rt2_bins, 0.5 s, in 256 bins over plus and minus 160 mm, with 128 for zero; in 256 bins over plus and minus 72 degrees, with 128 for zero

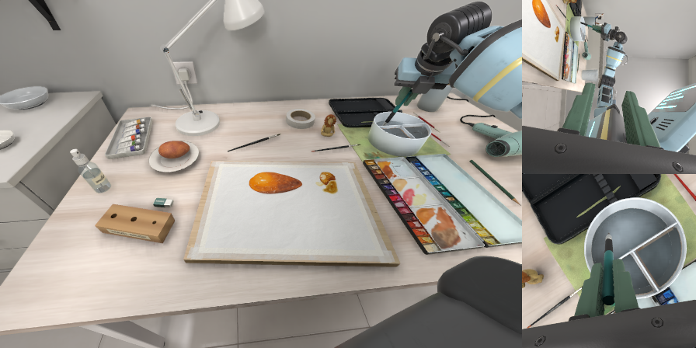R 622 -619 160, 34 -26 -90, -59 -81 2, 11. L 364 241 312, 26 -96 -6, -19 -11 98, 32. Base. Head -21 45. Camera 230 -29 437, 66 -25 -71, -36 -93 0

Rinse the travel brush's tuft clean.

0 123 109 128 128 128 128 255 128 128 128 128 128 128 180 128 128 128 128 128
